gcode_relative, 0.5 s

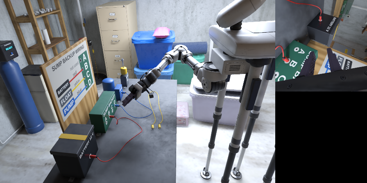R 752 101 182, 68 65 -33, -14 56 82, 30. Base. Camera 618 986 776, 5 -86 -51, -100 -2 -7

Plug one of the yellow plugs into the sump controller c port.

G91 G1 X-34.8 Y2.2 Z-71.9 A5.0 B39.2 C-16.5 S30.2
